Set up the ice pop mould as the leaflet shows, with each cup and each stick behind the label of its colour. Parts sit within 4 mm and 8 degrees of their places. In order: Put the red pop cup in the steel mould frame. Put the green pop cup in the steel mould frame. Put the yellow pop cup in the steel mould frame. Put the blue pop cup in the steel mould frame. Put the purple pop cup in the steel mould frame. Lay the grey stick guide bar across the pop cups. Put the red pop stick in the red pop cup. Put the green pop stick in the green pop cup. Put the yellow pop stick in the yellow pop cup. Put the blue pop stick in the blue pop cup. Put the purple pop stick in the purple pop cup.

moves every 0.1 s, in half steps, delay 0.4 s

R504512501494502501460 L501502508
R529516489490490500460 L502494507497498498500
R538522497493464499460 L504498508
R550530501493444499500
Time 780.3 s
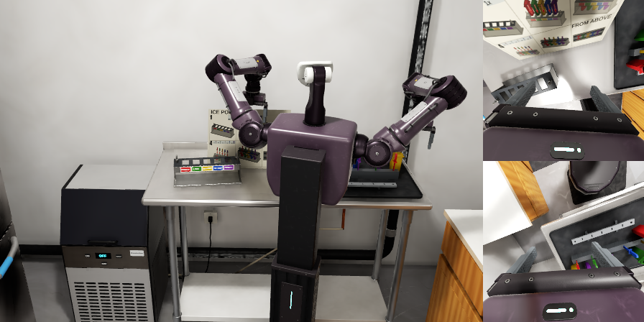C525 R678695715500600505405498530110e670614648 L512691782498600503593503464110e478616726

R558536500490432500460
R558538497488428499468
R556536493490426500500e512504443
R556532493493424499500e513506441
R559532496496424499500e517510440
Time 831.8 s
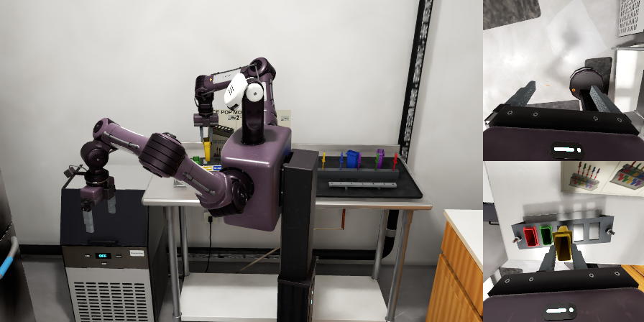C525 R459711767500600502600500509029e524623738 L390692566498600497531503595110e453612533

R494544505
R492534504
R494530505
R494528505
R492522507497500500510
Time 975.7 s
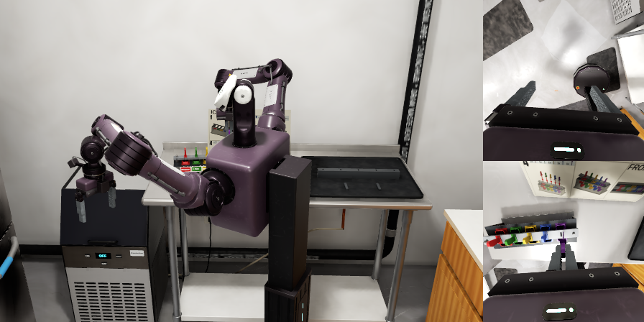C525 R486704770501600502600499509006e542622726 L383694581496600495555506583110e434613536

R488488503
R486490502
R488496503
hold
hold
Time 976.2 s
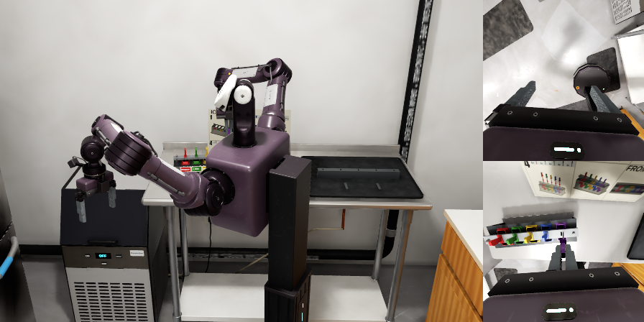C525 R485702770501600502600498509006e542621725 L383694581496600495555506583110e434613536

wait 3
R493504502
R492506501
R490508503
R492510504
R495512503
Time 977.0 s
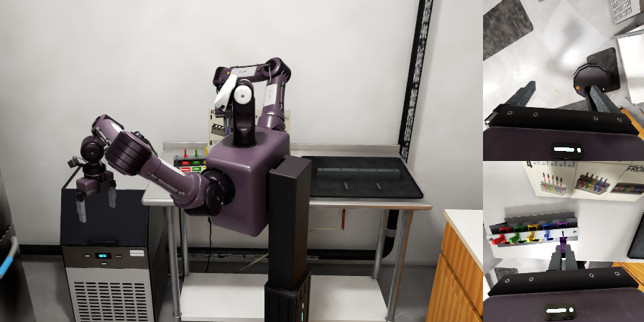C525 R484701769501600502600498509006e541620725 L383694581496600495555506583110e434612536

R495512503
R495510503
R492510504
R492510504
R505502506500500500500 L502500507500500500500
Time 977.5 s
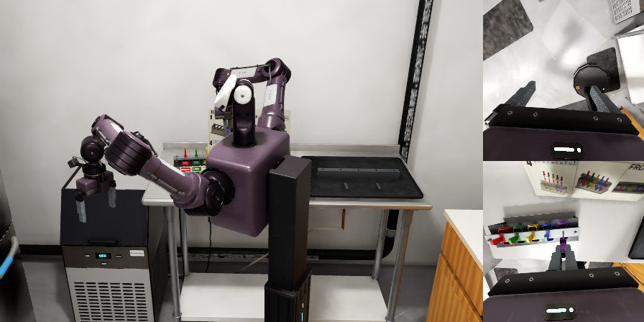C525 R484702769502600502600498509006e541621725 L383694581496600495555506583110e434613536

hold
hold
hold
hold
hold
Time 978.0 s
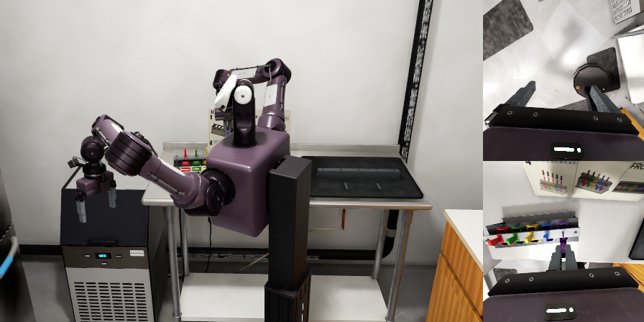C525 R485703769502600503600498509006e541621726 L384694581497600495556506583110e434613536

R493494502
R492488504
R488488503
R483492502
hold
hold
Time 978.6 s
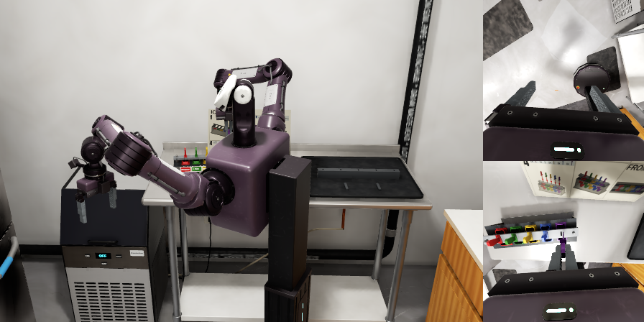C525 R485702769502600503600498509006e542621725 L384694581497600495556506583110e434613536

hold
hold
hold
R492502504
R492504504
R493506502
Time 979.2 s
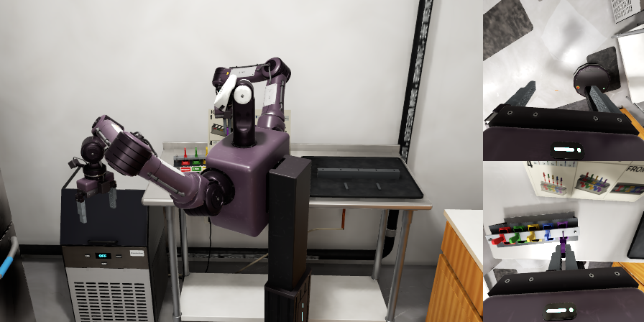C525 R484701769502600503600498509006e540620725 L384694581497600495556506583110e434613536

R493508502
R493508502
R495510503
R494510505
R494510505
R494510505
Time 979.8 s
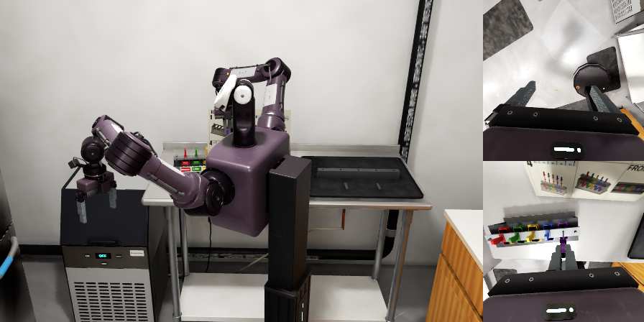C525 R484701769502600503600498509006e541620725 L384694581497600495556506583110e434613536

R495510503
R495510503
hold
hold
hold
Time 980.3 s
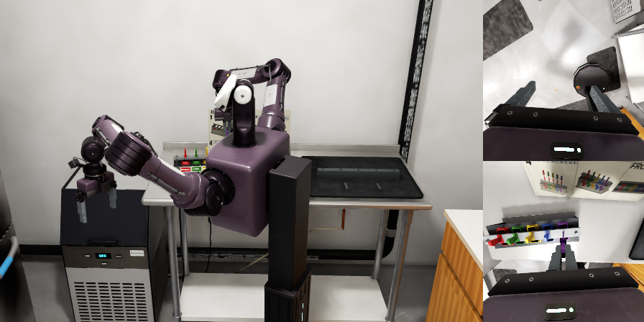C525 R484704769502600503600498509006e541621726 L384694581497600495556506583110e434613536

R494522505
R494546505
R495560506
R495562506
R495556506
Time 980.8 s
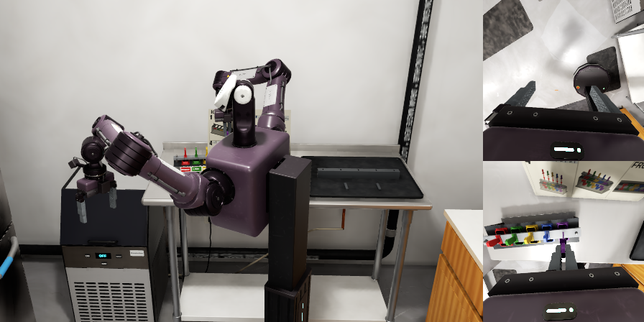C525 R484705769502600503600498509006e541622726 L384694581497600495556506583110e434613536

R494546505
R493536502
R493526502499500502518
R495516503
hold
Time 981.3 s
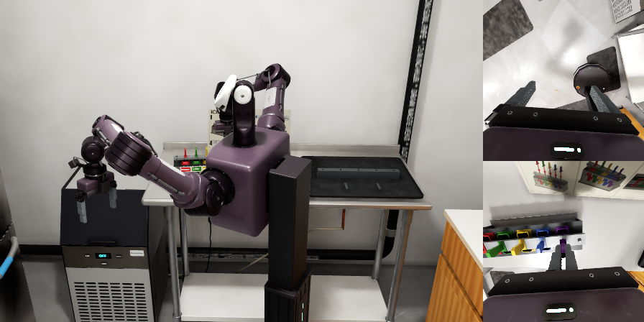C525 R484720769502600503600498509006e541628730 L384694581497600495556506583110e434613536

hold
hold
hold
hold
hold
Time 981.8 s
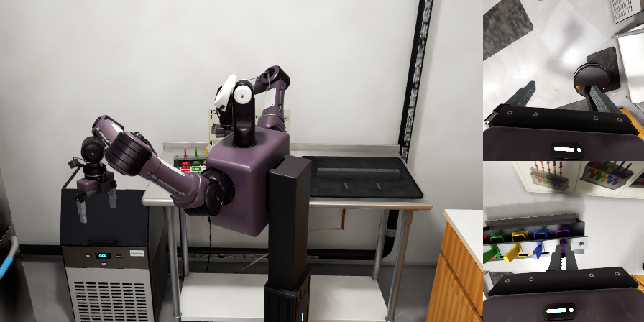C525 R484724769502600503600498509012e541630731 L384694581497600495556506583110e434613536

R493480502
R493456502496500502540
R493434502495500503540
R493424502495500503540
R493422502496500502540
R494428505496500502537
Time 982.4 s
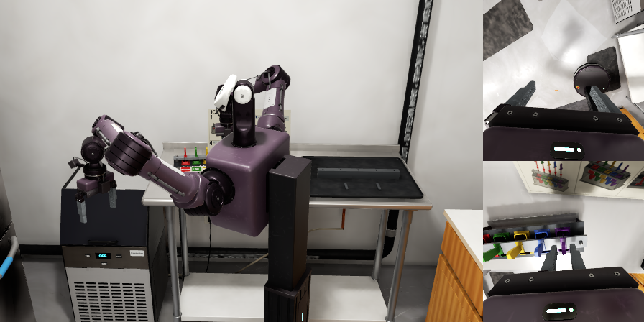C525 R484721769502600503600498509024e541629731 L384694581497600495556506583110e434613536

R494444505
R494466505
R494484505
hold
hold
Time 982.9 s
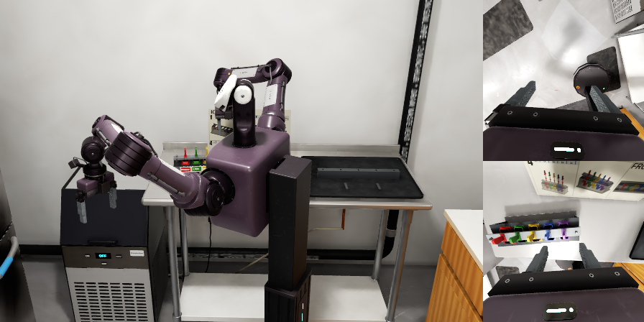C525 R484702769500600501600500509061e541621726 L384694581497600495556506583110e434613536

hold
hold
hold
hold
hold
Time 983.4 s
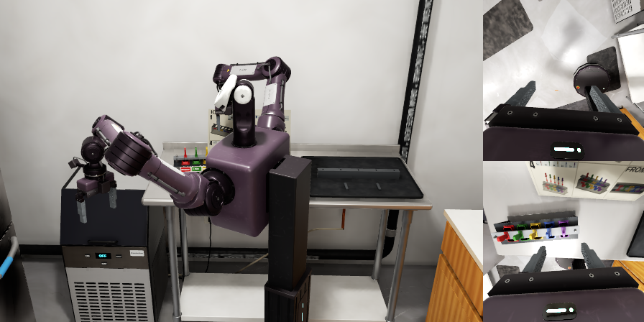C525 R484697769500600501600500509070e540619724 L384694581497600495556506583110e434613536

hold
hold
hold
hold
hold
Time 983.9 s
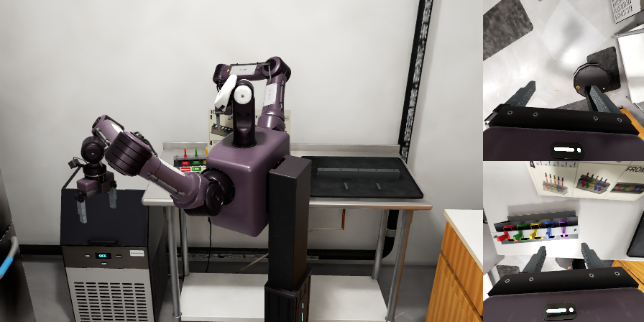C525 R484697769500600501600500509070e540619724 L384694581497600495556506583110e434613536

done
